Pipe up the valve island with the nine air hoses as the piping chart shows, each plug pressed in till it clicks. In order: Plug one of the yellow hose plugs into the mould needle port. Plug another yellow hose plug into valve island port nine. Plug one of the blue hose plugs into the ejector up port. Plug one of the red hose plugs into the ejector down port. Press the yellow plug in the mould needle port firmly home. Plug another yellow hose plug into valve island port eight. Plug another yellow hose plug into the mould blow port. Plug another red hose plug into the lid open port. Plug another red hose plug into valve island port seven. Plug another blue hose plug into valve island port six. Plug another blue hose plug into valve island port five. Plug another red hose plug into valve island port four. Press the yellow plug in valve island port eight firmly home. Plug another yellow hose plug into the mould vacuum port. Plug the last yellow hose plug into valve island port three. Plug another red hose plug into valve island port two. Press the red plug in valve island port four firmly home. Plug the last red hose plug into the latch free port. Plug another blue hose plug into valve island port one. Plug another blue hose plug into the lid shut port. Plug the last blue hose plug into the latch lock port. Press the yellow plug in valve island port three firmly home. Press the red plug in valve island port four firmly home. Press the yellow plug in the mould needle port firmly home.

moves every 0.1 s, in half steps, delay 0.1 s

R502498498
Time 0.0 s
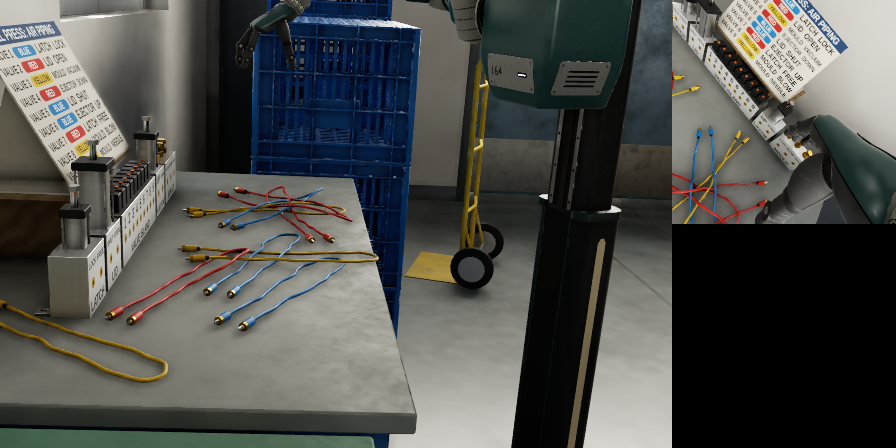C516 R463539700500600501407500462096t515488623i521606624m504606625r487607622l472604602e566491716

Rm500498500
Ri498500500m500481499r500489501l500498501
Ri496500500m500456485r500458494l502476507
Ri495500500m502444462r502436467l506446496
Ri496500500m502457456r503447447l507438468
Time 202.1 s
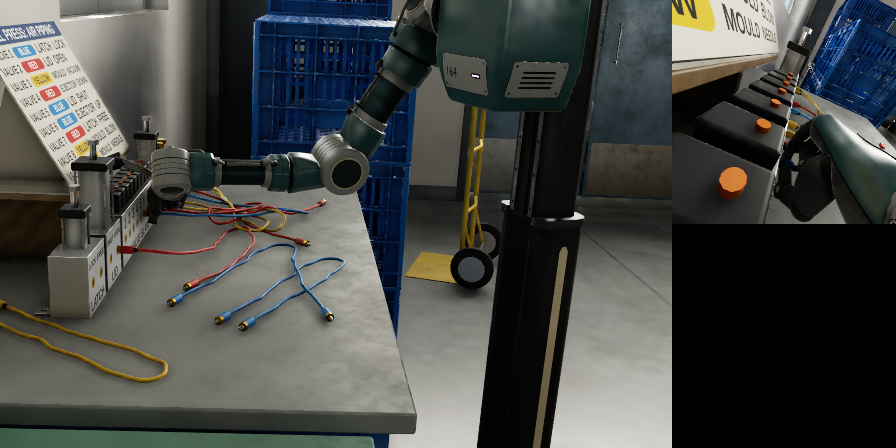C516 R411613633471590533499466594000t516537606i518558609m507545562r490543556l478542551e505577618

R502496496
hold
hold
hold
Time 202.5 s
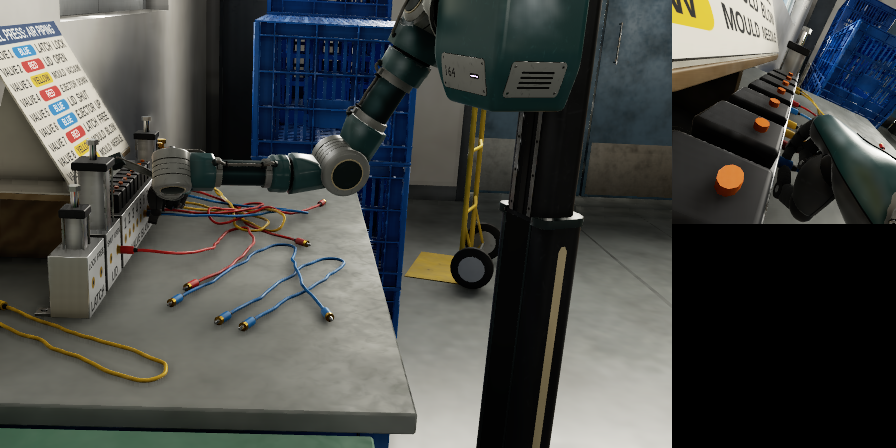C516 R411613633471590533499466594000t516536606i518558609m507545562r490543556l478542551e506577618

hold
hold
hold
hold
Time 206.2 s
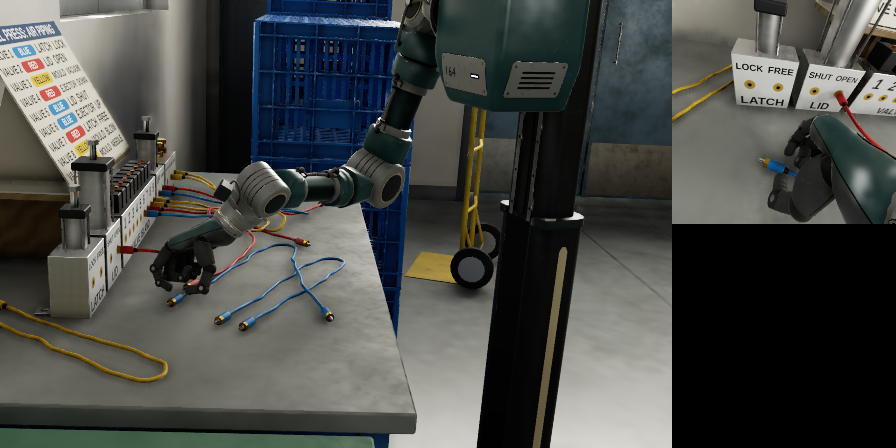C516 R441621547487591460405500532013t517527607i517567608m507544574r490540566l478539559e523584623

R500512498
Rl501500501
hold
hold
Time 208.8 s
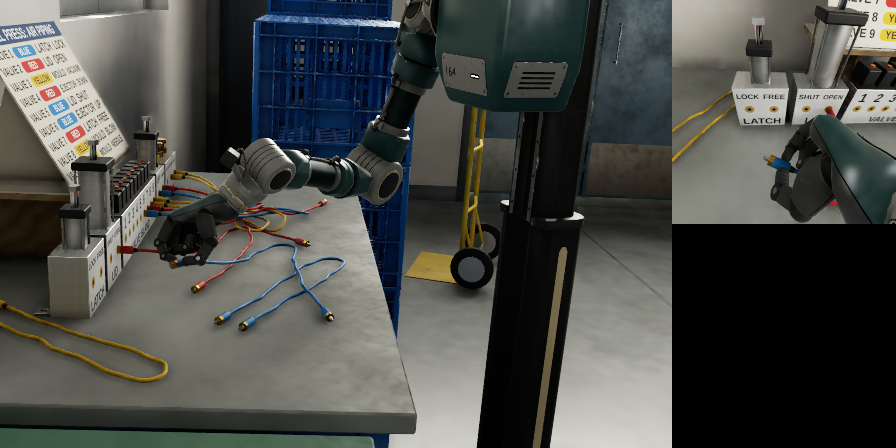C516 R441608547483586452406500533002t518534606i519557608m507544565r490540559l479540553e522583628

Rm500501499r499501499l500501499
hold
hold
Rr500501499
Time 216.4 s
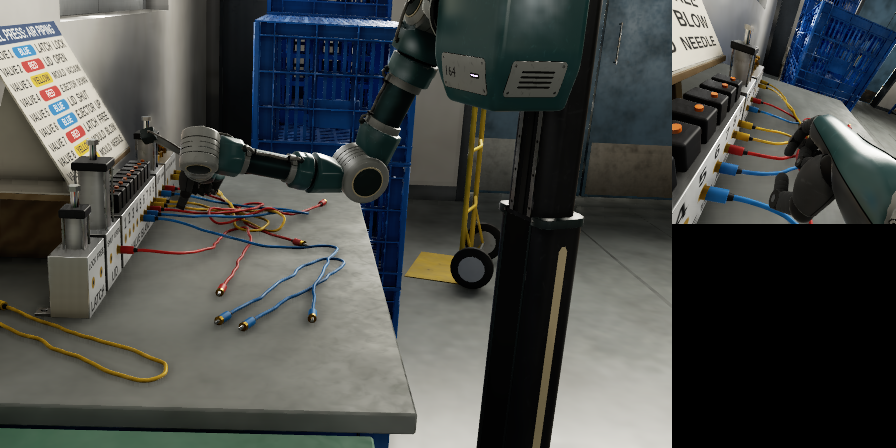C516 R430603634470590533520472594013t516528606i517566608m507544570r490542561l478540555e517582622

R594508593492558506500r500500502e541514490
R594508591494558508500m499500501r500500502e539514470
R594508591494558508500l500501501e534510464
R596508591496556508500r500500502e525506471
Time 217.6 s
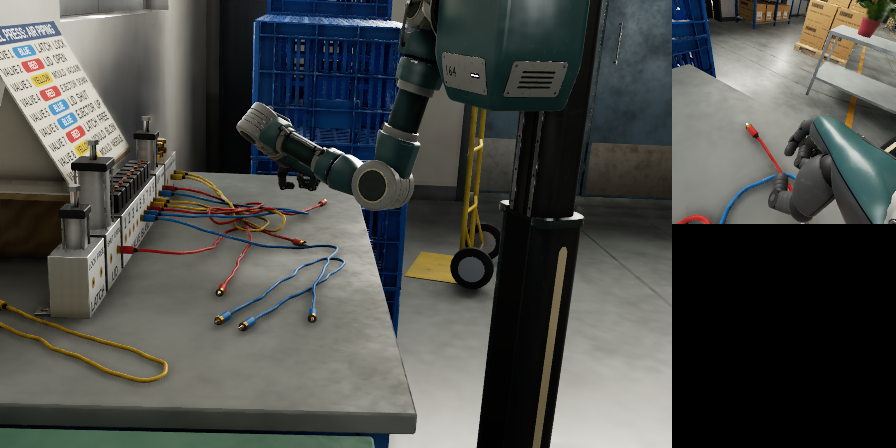C516 R485607690496591541598496520012t517528606i517566608m506543574r490540566l479539559e525585614

R552524549502530504500e444480493
R533530530502518502500e468488500
R517524513502510502500
hold
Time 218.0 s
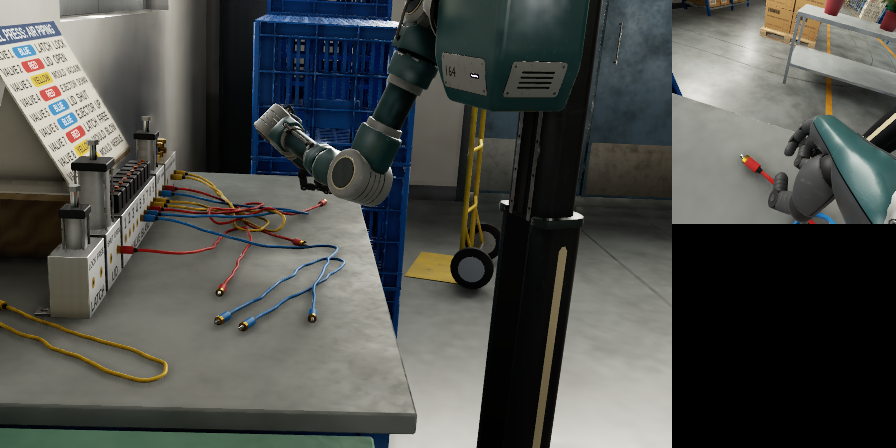C516 R496612700502591542600499498012t517528606i517566608m506543574r490540566l479539559e515581611

R502500498500500500500
hold
hold
R499512518t500499500
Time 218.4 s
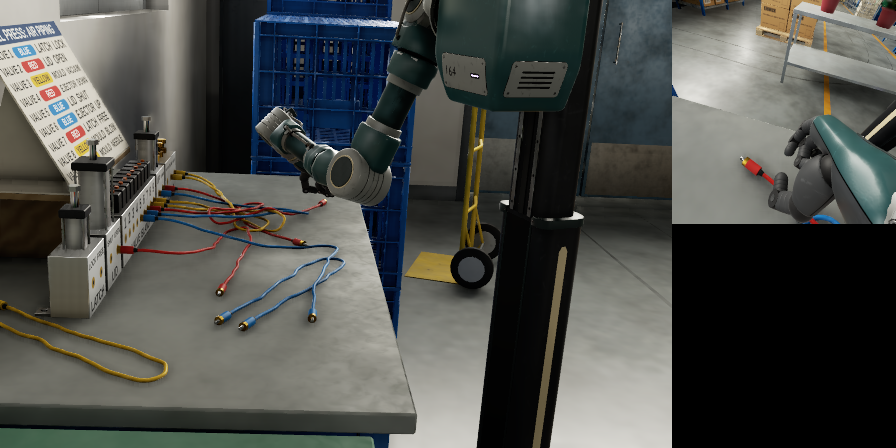C516 R497613701502591542600499496012t517528606i517566608m506543574r490540566l479539559e515581612

R498526534500498500500
R498536544500498502500
R500538538500498502500
R501538524
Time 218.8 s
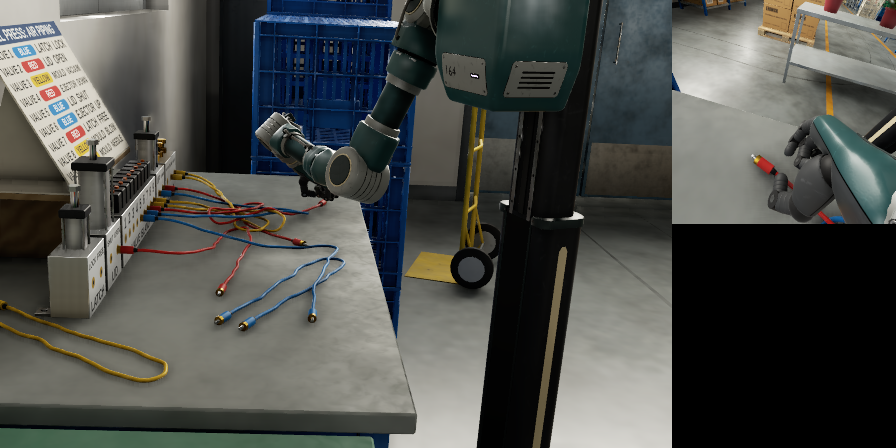C516 R496617706502591542600499497013t517527606i517566608m506543574r490540566l479539559e514581616

R504534510
R502520502
R502506500
Rt500500501
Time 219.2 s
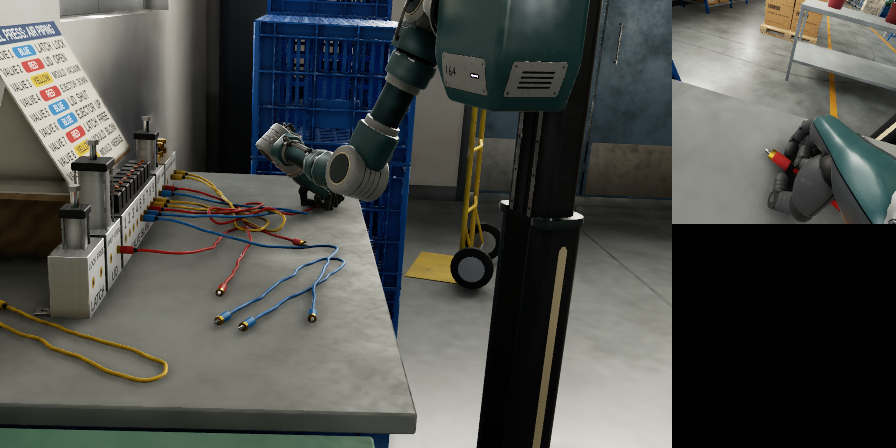C516 R496623710501591542600500497013t517527606i517566607m506543574r490540566l479539559e514581619

hold
Ri500501501
Rt500504501i500496501
hold
Rt500504500i500495500
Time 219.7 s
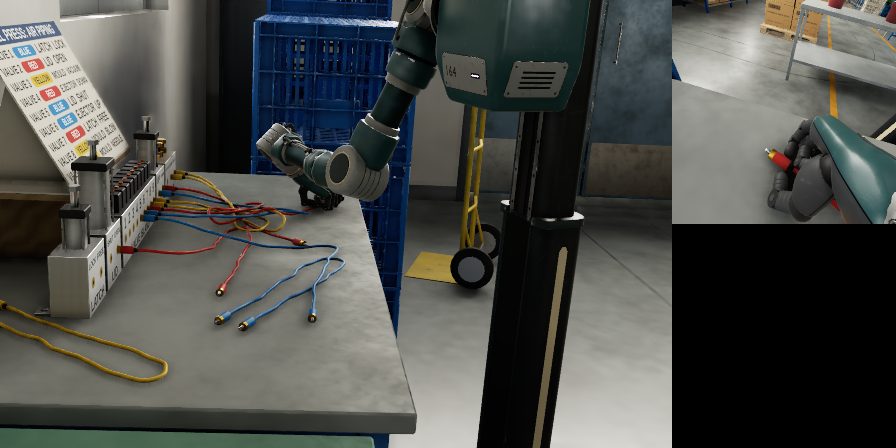C516 R496623710501591542600500498011t518529606i517565608m506543574r490540566l479539559e514581619

Rt500503500i501495500
Ri501495500
hold
Rt499500500i499500500
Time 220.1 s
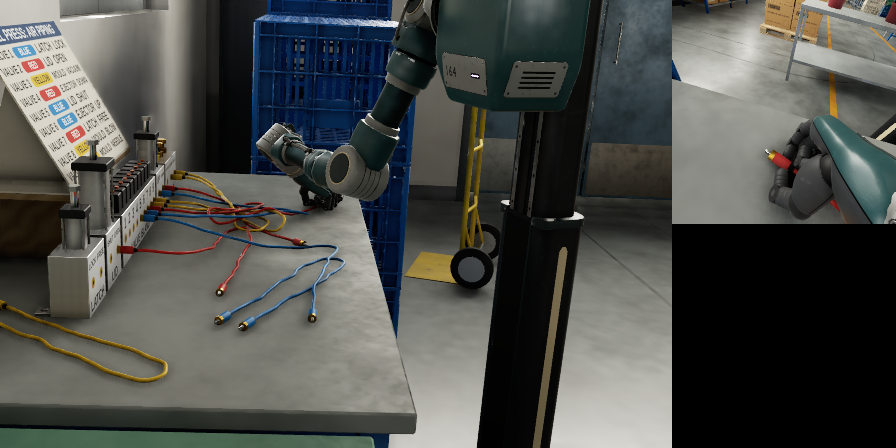C516 R496623710501591542600500497005t518532606i519560607m506543574r490540566l479539559e514581619

Rt500501499i500498499m500500499r500500499
Rt500505497i501494497m501500497r500500497l501501498
Rt501508497i502491496
R500498496i501492497m500500497r500500497l501501497
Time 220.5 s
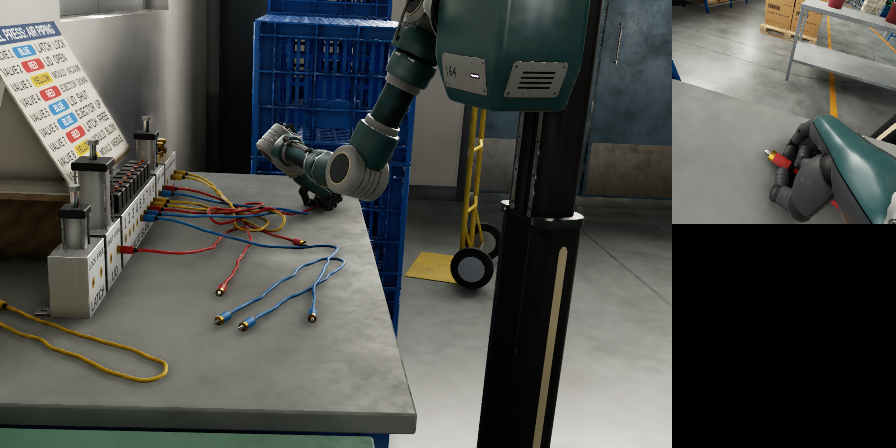C516 R496624710501591542600500497003t518533605i519559606m506543572r490540564l479539558e514581619

R500490496t500508497i501491497m500500497r500500497
R500476496504500500500t500509497m500500497l500500498
R502462494510500500500t500506498i501494497m500500497r500500497l500500498
R500456492514500501500t501503499i501496498m500500497r500500497l500500498
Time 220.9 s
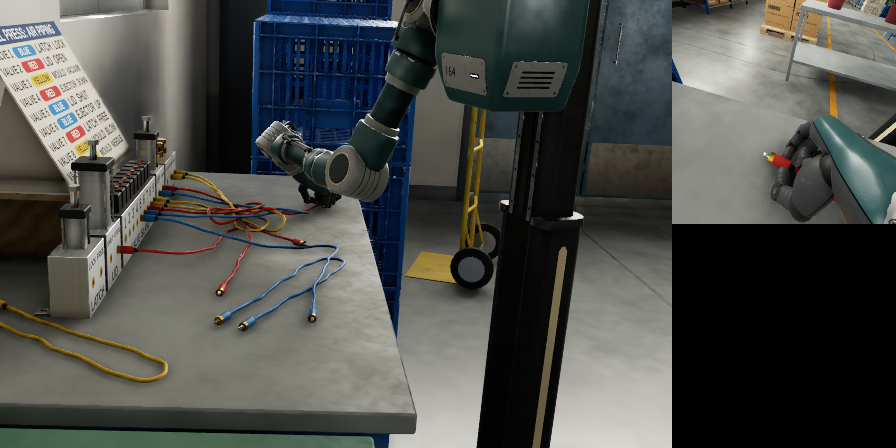C516 R496621710501590544600500497001t517534605i518558608m507543568r491540561l479540556e514581619

R500454490516500499500m500500497l500500498
R500464492512500499500m500500497r500501497l500501498
R502480496l500501498
hold
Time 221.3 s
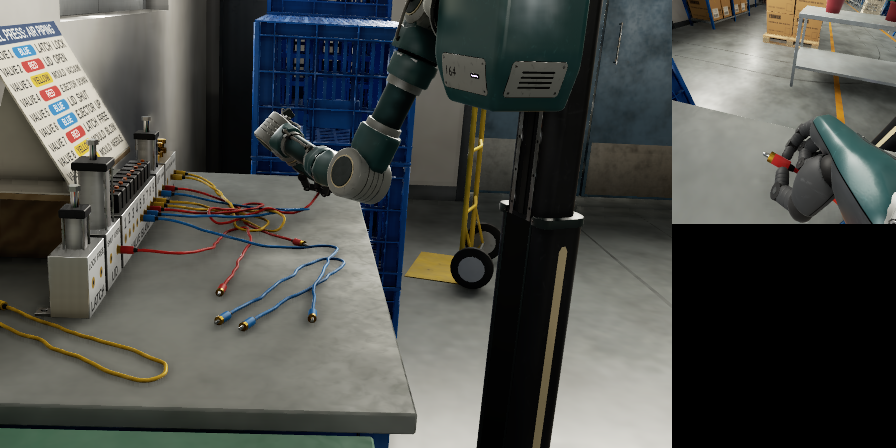C516 R496613708502586551600500497002t518534606i519558608m507543565r491540558l479540553e515582615

Rm500501499r499501499l500501498
hold
Rt501504498i501494497r499502500l500501500e506502508
R502498500t501509496i502490495l500500501e521508521
Rt501512494i502488493r500501500e536512536
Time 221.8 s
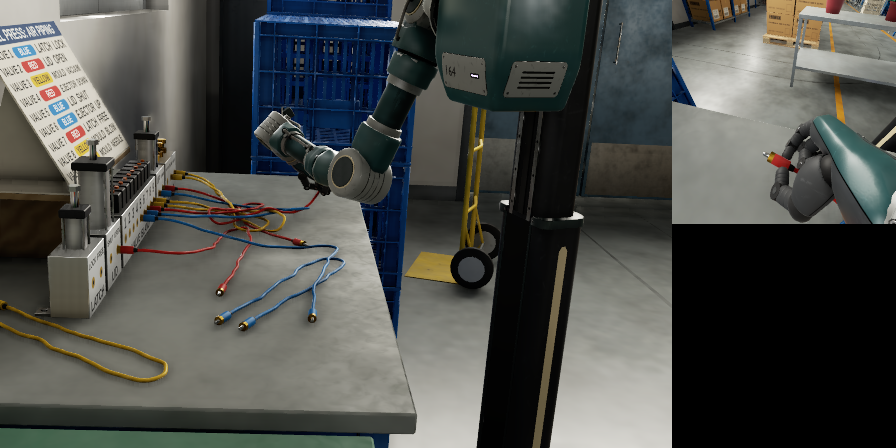C516 R496613709502586551600499497002t518534606i519558608m506544564r490542557l478542551e516582615

Ri502488493l500500499e546514544
Rt502514493i502487492r500501499e546512546
R503496482500488500500t502513494m500501499e551512520
R504492462500474500500t502514494i502486492
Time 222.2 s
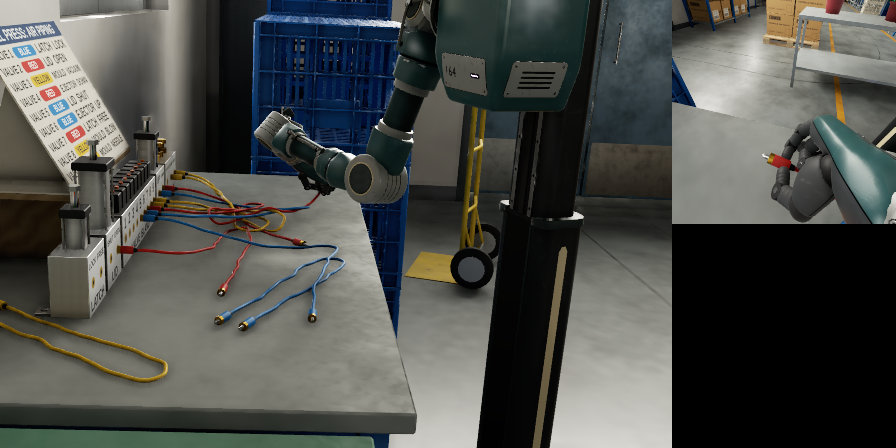C516 R496613709502586552600499498001t517535605i519557607m506544563r490543556l478542551e524584623

R505492434500458500500t503513494i502487492e582516458
R506490418500446500500i502487493e617514472
R506488408500436498500i503487492e648506499
R507488404500432496500t503516491i504484490e657492525
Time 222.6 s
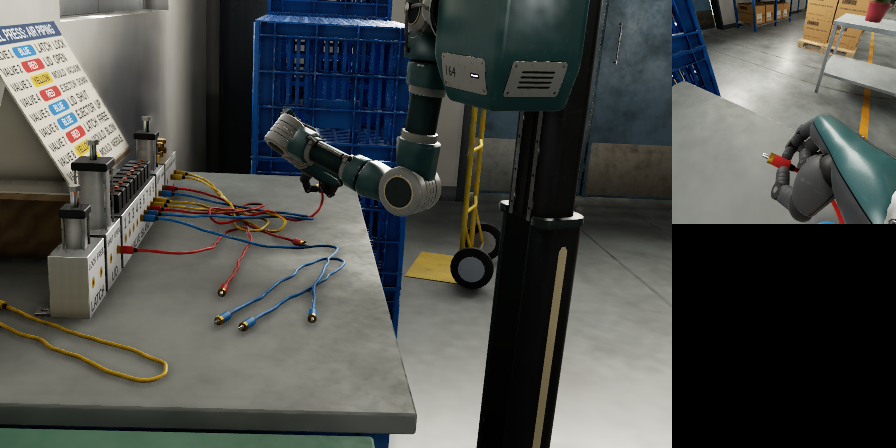C516 R495611695487586550596499528002t518535606i518557608m506545563r490543556l478542551e540587617

R505488400500430496500t503519489i504482487e652478547
R503488398500428498500t503522487i505479485e639464569
R501488396500428498500t504524485i506477483e621456564
R501490396500428498500t504526482i506475480e600454547
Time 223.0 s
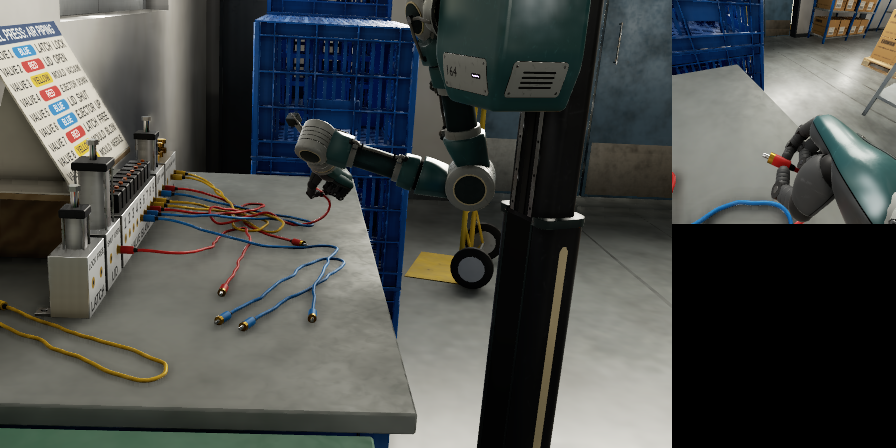C516 R495609675467586539572496570001t517535605i519557608m506545563r490543556l478542551e571584625

R493490396502430498500t505526482e573454558
R485492397502432498500e542454594
R475494401502436498500e498460622
R467498402502440500500e475472603
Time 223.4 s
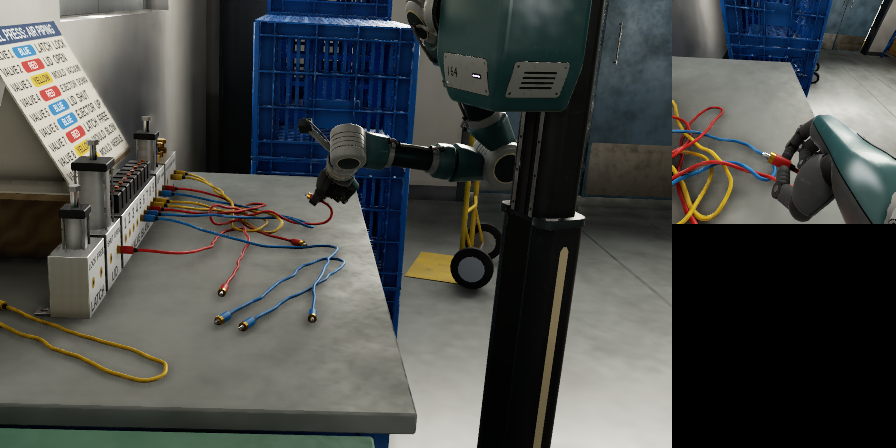C516 R493607653454586521532494595000t517536605i519557608m506545563r490543556l478542551e586575637

R463500402502442500500e473490557
R461500400502442500500e479500523
R461498400502442500500t505525483
R459498402504442500500t505524484i506476481r500500499
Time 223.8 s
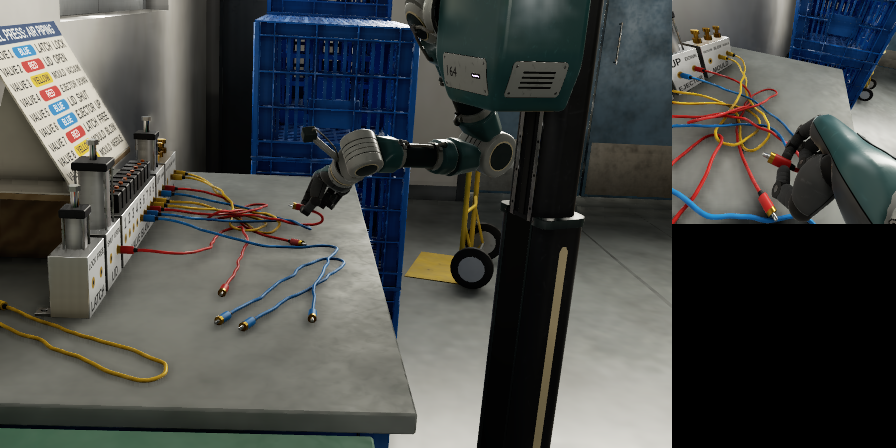C516 R486607633450587503493492599000t517536605i519557608m506545563r490543556l478542551e582572651

R459500404502442502500t505525482i506475479
R457500404502444502500t505523485i506477482e447508526
R446500409502452502500t505525483i506475480e435516513
R432498421502462502500e422526496
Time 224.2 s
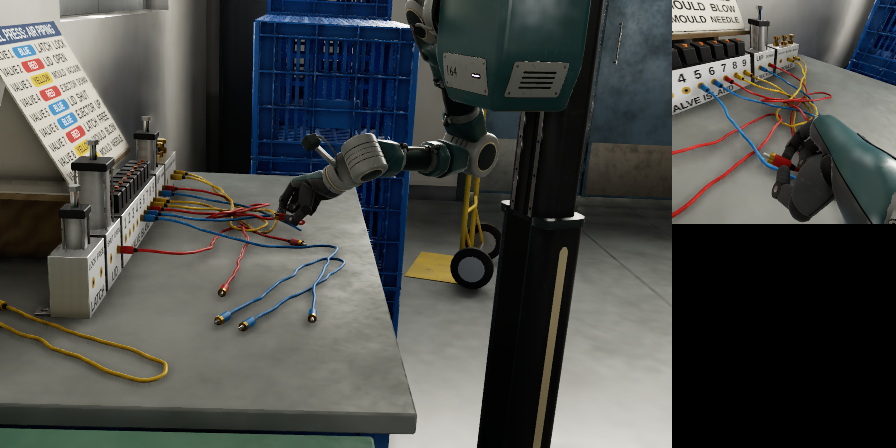C516 R478607613451586486456490589000t517536605i518557608m506545563r490543556l478542551e574574654

R417498434502474502500t505524484i506476481e419530478
R410500446502484502500t505525482i506475479e415532468
R406500451502488502500t505523485i506477482e414528460
R406498453502490502500t505525483i506475480e414522460
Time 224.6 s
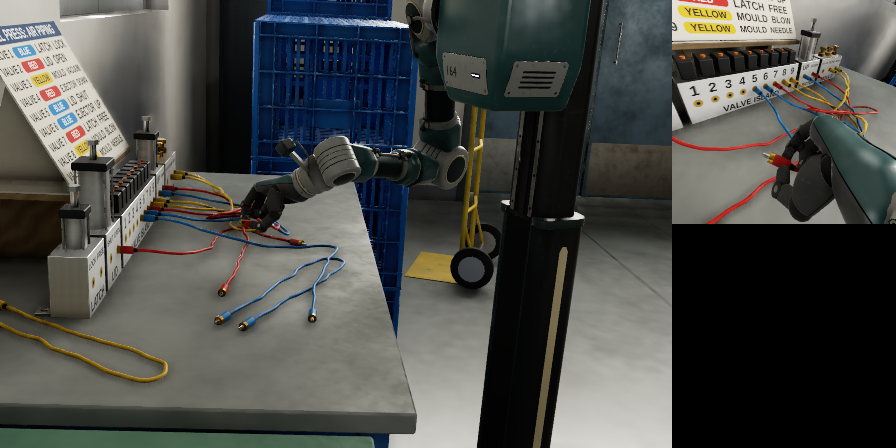C516 R464607602453586480443488581000t518536605i519557608m506545563r490543556l478542551e558580651

R404496457504492502500e414516456
R404498465506498502500e416512452
R412500498510514500500e426510448
R422500536514534499500e435506445
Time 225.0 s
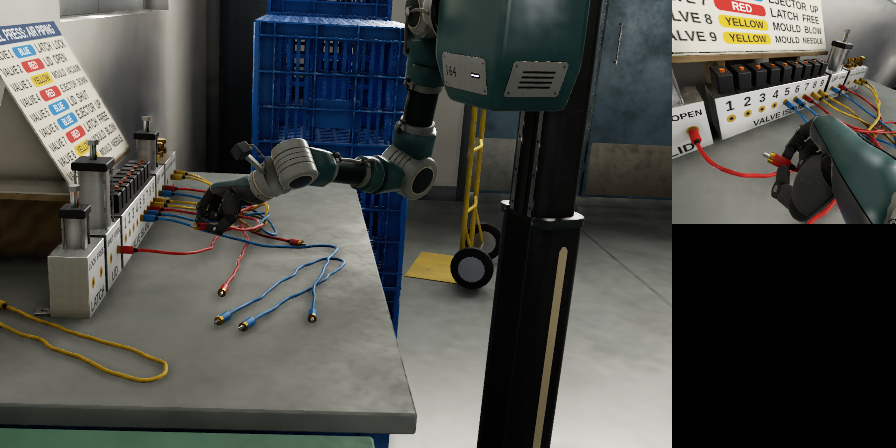C516 R441607594453586481439484578000t518536605i519557608m506545563r490543556l478542551e541583642

R435502567518550497500e439504443
R442500577520556495500e435498443
R448504574518554495500e434492449
R453508564514548495500e434486455
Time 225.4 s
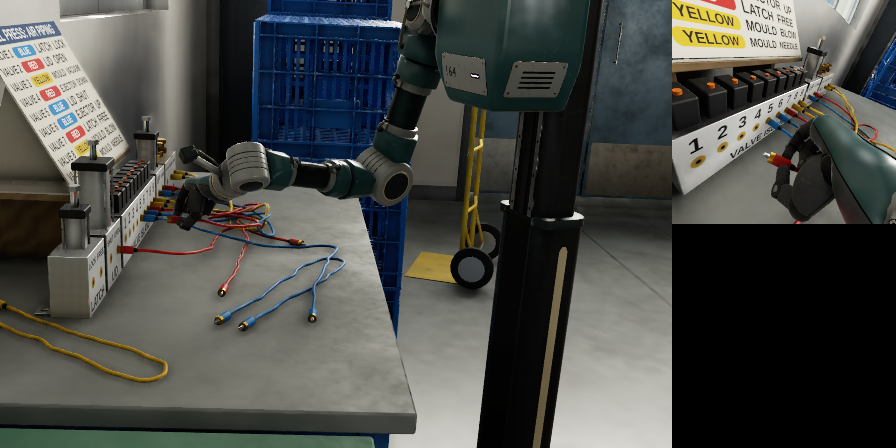C516 R428608608454588507467475591000t518536605i519557608m506545563r490543556l478542551e527584631

R462520544510534496500
R473528523506518496500
R486524507t505523485i506477481
Rt504519489i505480485m500500499r500501499l500501499
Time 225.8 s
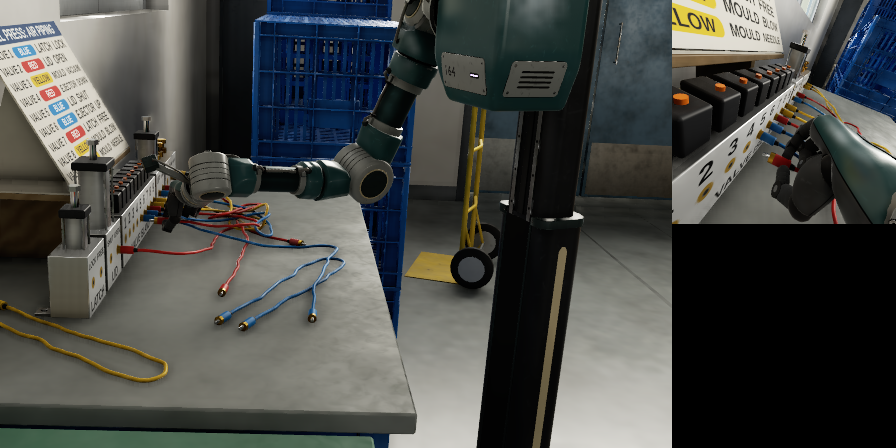C516 R421613616459589522485470594000t518536605i519557608m506545563r490543556l478542551e517582623

Rt503515492i504483489m500501498r500501498
Rt502511495i503487492
Rm500500499r499500500
Rm500499501r500500501l501499501
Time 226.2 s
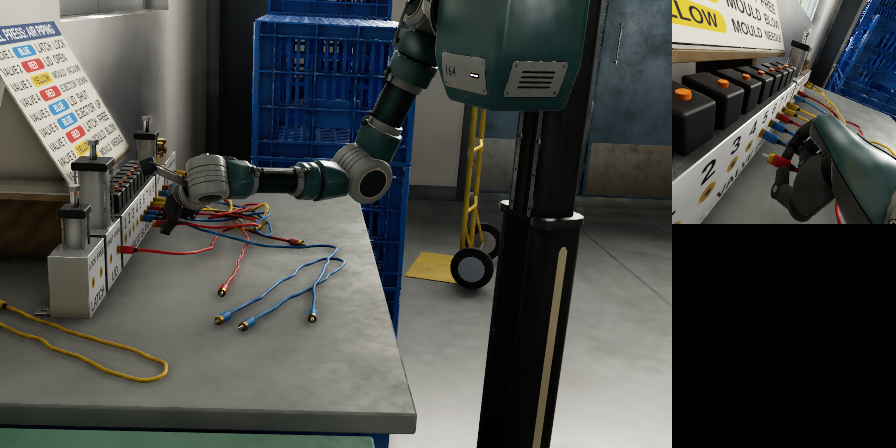C516 R420613616459589522485470594002t518535606i518557608m506546561r490544554l478543549e516582623

R500500500
R494500500500506502500
R484498497500512504500
R480498495502512504500
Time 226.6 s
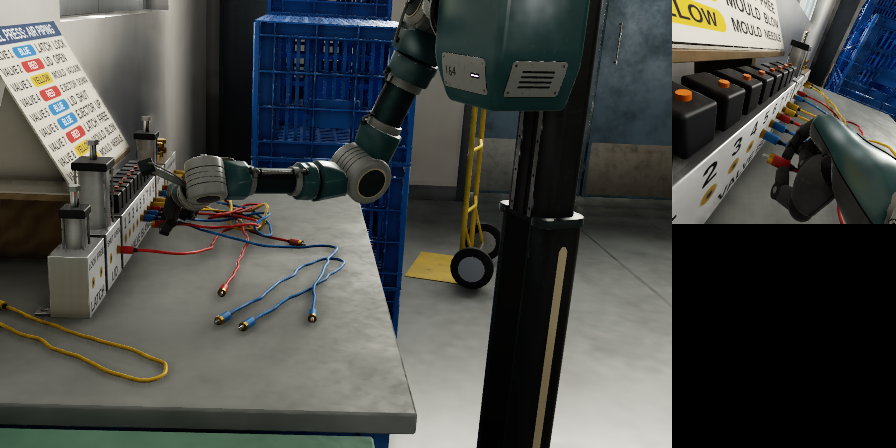C516 R419613616459588523487470594002t518535606i518557608m506545562r490544555l478542550e516581622

R480498495502508502500
R484498497
R486496497
R490498498
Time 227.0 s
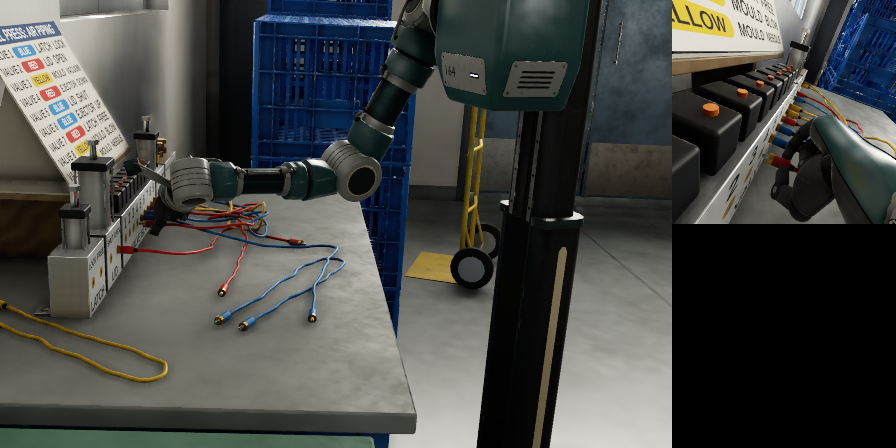C516 R415613616459588526492469595002t518535606i518557608m506545562r490544555l478542550e511580618

R490498496t503514493i503486491m500500501r500499500
Rt504517491i504483488
R494498496t504520489i504481486
Rt504522487i505479484
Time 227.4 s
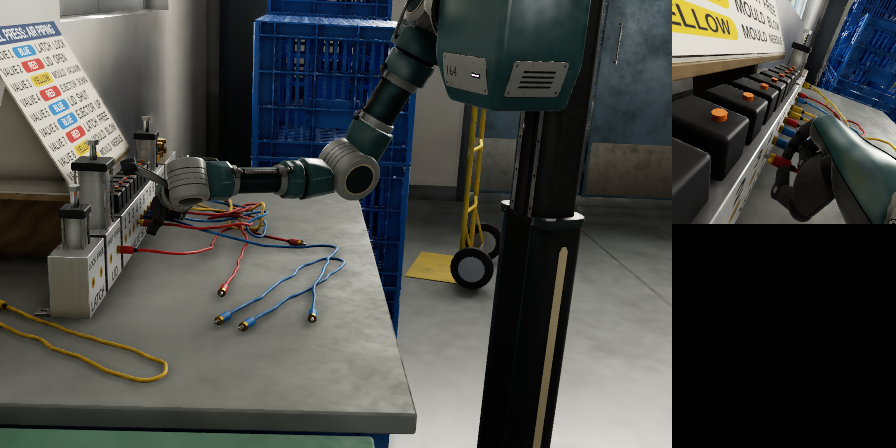C516 R414613616459588526492469595001t518535606i518557608m506545563r490543556l478542550e510579617

Rt505524485i506477482
Rt505526483i506475479
R496498496500500500500
hold
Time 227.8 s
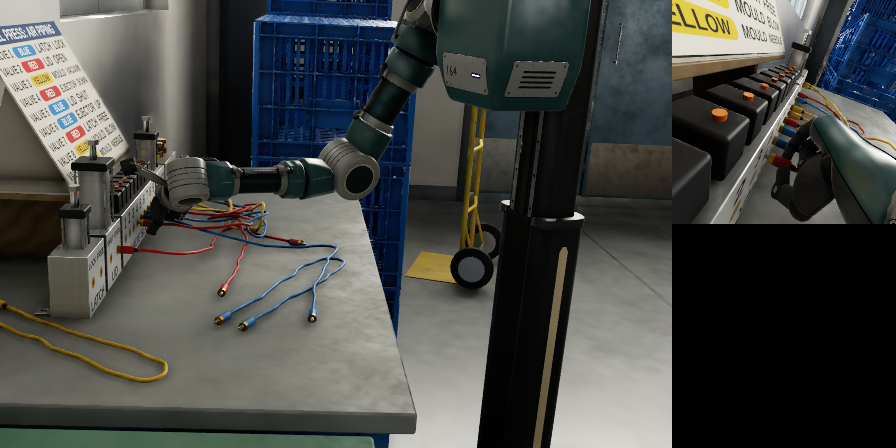C516 R414613616459588526493469595001t518536605i518557608m506545563r490543556l478542550e509579617

hold
R490498496
R486496493
R480496491
R478496491
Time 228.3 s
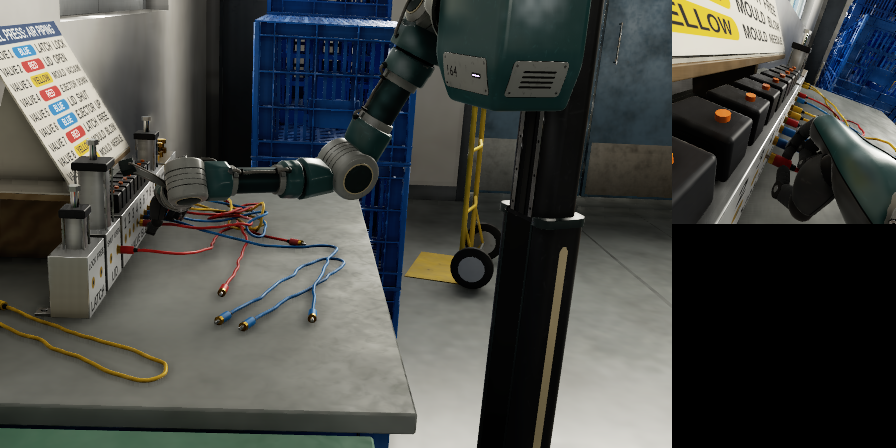C516 R413613616460588526493469595000t517536605i518558608m506545563r490543556l478542550e509579617

R476496491t504525482i506474480
R478496493
R482496491
R484496493
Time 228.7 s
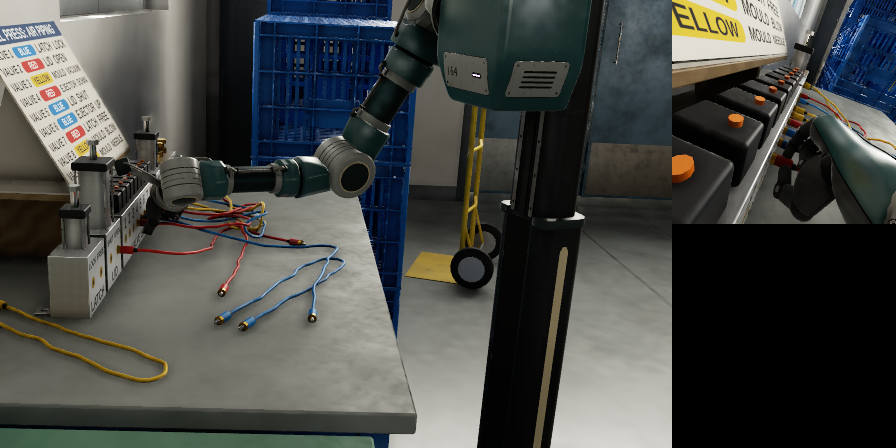C516 R412613616460588526493469595000t516537605i518559608m506545563r490543556l478542550e507578616

R494498496
R502498498
R502498498
R502498498
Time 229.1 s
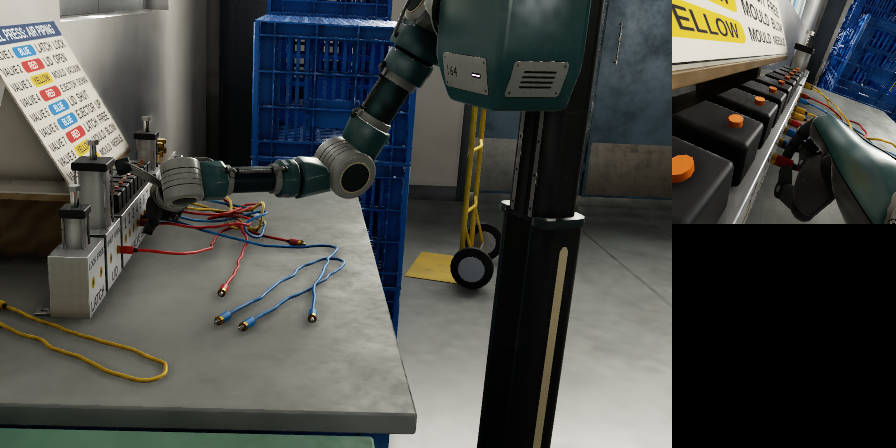C516 R412613616459588526493469595000t515537605i518559608m506545563r490543556l478542550e508578616

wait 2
Rt504519487i505479485
Rt501507496i501492496
Rt500499500i500500501
Rt500499500i500501500
Rt500498500i500501500
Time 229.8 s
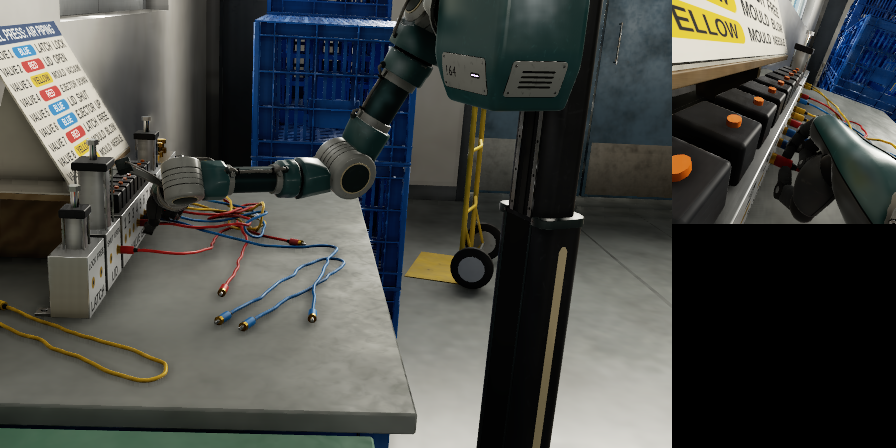C516 R412613616459588526493469595002t515536605i518560609m506545563r490543556l478542550e508578616

Rt500498500i500502499
Rt501494501i500505499m500499502r500499502l500499501
Rt501493501i499506499m500499505l501497503
Rm500500506r500498506l500499504
